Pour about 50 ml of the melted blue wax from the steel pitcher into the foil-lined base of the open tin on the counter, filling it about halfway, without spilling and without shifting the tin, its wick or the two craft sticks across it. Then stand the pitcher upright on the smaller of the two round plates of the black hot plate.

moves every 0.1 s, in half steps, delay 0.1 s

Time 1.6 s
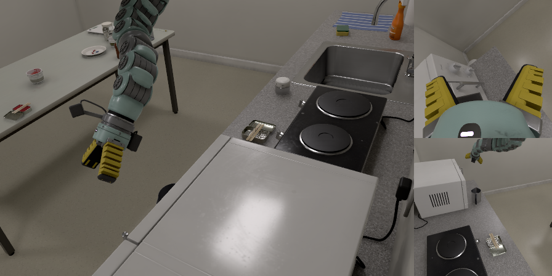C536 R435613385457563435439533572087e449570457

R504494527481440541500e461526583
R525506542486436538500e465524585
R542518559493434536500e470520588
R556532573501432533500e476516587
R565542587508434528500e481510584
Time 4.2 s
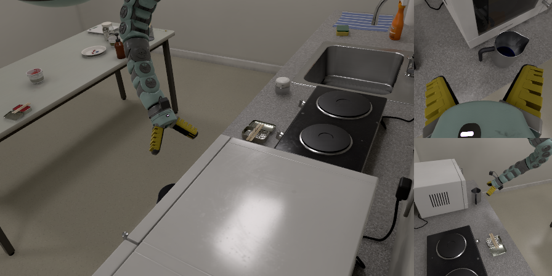C536 R468647449542566438420494440087e438586513

R500538500e497538500
R500530500e491532498
R500516500e491518498
R500504500
hold
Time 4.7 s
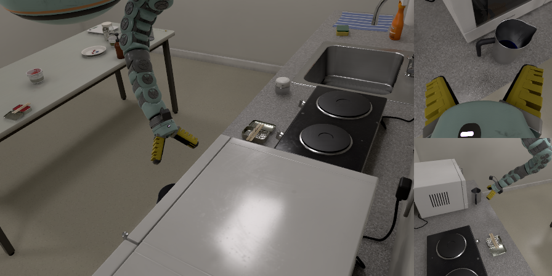C536 R467655449541567438420494440087e436594513

hold
hold
hold
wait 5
R503502497500500500460
R505506494500500500460
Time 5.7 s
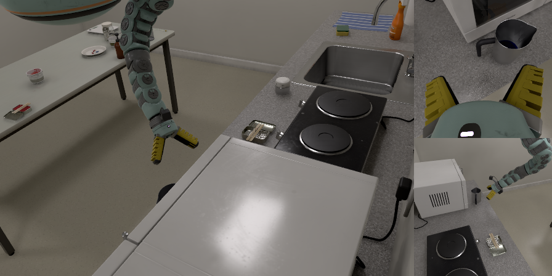C536 R467655449541567438420494440087e437594513

R509510489500500500460
R513516485
R517522480500500500460
R519526477500500500460
R519526477502500501460
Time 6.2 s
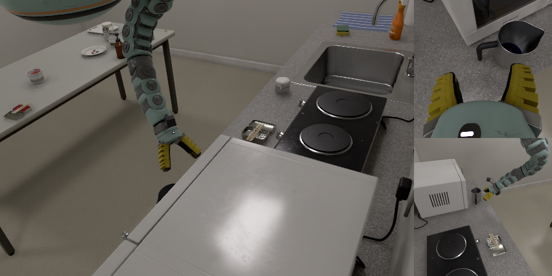C536 R471659445542566438420494440069e438598509

R519522477502500501464
R517522480
R513522485
R513520485
R514518483
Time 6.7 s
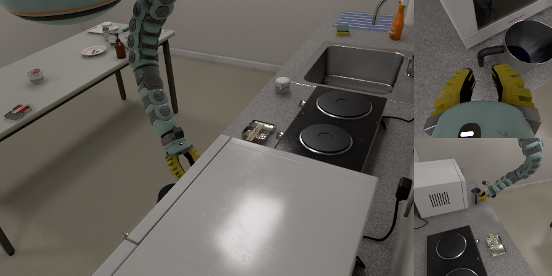C536 R476665439542567438420494440030e443603503

R513520485
R510520488
R512518486
R513516485
R510518488
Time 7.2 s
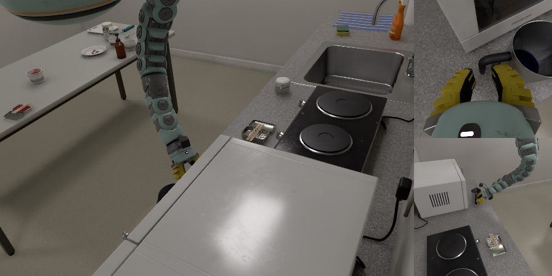C536 R480669435542566438420494440030e450607499

R512518489
R512516486
R510516488
R511516491
R509512489
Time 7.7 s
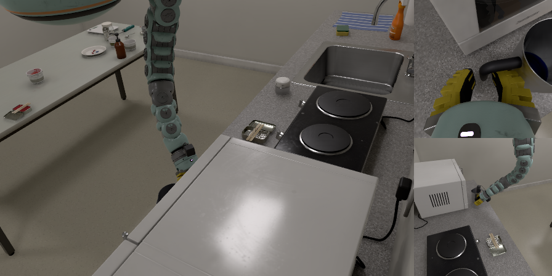C536 R482674432541567438420494440030e455610495

R508508491
R504508495
R503504500501500498500
hold
hold
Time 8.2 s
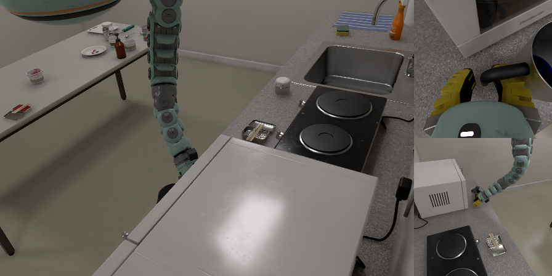C536 R484675430542567438420494440030e458611492

hold
R500500500500500500470
hold
hold
hold
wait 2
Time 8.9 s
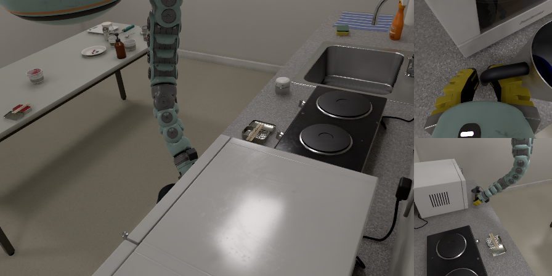C536 R484675430542567438420494440014e458611492

hold
hold
hold
hold
R498496499
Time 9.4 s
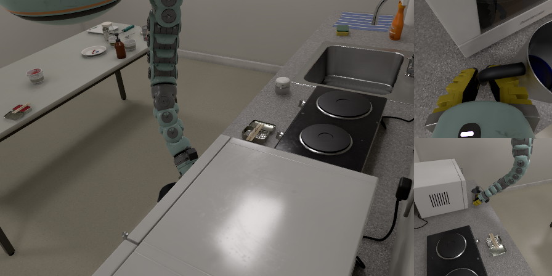C536 R484675430542567438420495440011e458611492

R498482499e503482500
R501466498e506464500
R501454498e503454500
R498456499e502456501
R500468500499500502500e502468501
